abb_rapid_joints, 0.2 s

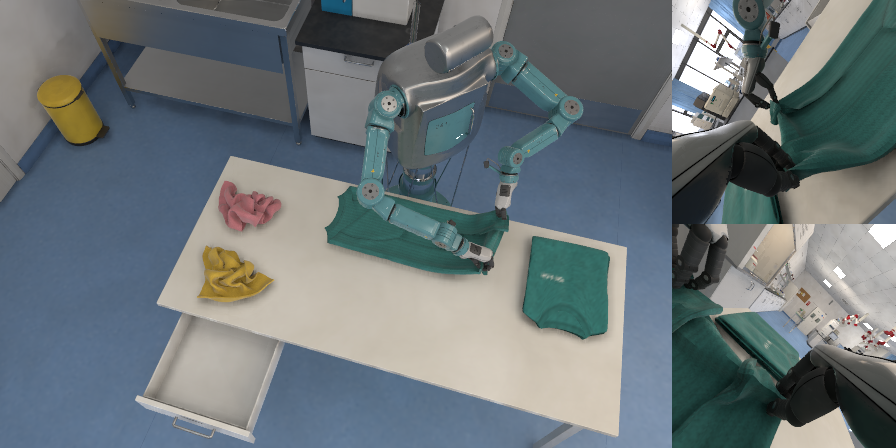R joints 64 40 -73 80 79 -30 -15, 604 -150 921, 20 20 -96, 68 68 28, 3, tips 16 32 125, 22 50 126, 6 51 126. L joints 75 28 -91 112 35 -66 44, 466 27 934, 17 13 -98, -70 71 -2, 0, tips 16 -37 125, 22 -52 126, 3 -52 126. Torso joints 348. Base. Camera 1176 -974 2678, -47 22 -85, 47 88 -3
T_ROB_R: MoveAbsJ [64.3,40.5,-72.6,80.0,79.3,-29.8,-14.7], vmax, fine, tool0;
T_ROB_R: g_MoveTo 3.2;
T_ROB_R: Set_thumb [15.8,32.3,125.1];
T_ROB_R: Set_index [21.6,50.3,125.7];
T_ROB_R: Set_middle [5.7,50.7,126.5];
T_ROB_L: MoveAbsJ [75.2,28.4,-90.8,111.9,34.6,-65.5,43.7], vmax, fine, tool0;
T_ROB_L: g_MoveTo 0.1;
T_ROB_L: Set_thumb [15.6,-37.2,125.4];
T_ROB_L: Set_index [21.7,-52.1,125.8];
T_ROB_L: Set_middle [3.3,-52.4,125.5];
Set_torso [347.6];
Set_base [0.0,0.0,0.0];

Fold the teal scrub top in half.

T_ROB_R: MoveAbsJ [62.8,44.5,-70.7,85.0,80.7,-26.9,-15.3], vmax, fine, tool0;
T_ROB_R: g_MoveTo 0.0;
T_ROB_R: Set_thumb [19.2,70.8,107.2];
T_ROB_R: Set_index [17.9,25.0,112.2];
T_ROB_R: Set_middle [4.8,36.2,118.1];
T_ROB_L: MoveAbsJ [77.7,25.4,-90.4,114.9,35.0,-72.8,45.3], vmax, fine, tool0;
T_ROB_L: g_MoveTo 0.0;
T_ROB_L: Set_thumb [19.6,-75.5,105.6];
T_ROB_L: Set_index [18.4,-28.2,113.4];
T_ROB_L: Set_middle [4.9,-41.1,119.3];
Set_base [0.0,0.1,0.0];
